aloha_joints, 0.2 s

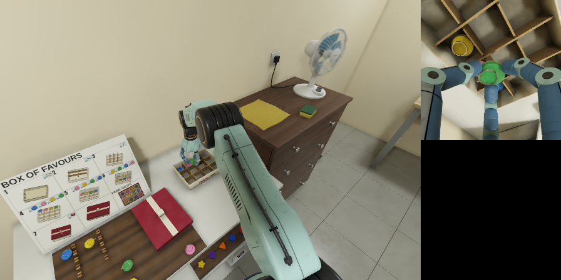R joints 15 60 61 1 55 -134, 624 -175 71, -1 0 -100, -47 88 0, 29, tips 0 -21 146, 20 12 147, -21 12 146. Torso joints 318. Base. Camera 36 159 779, 61 -46 -65, -60 -80 0
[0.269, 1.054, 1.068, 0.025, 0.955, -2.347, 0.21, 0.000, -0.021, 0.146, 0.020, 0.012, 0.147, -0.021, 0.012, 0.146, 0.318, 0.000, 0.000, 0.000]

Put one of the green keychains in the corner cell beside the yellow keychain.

[0.341, 1.188, 0.784, 0.028, 1.105, -2.460, 0.10, 0.000, -0.016, 0.145, 0.014, 0.008, 0.144, -0.016, 0.009, 0.144, 0.318, 0.000, 0.000, 0.000]
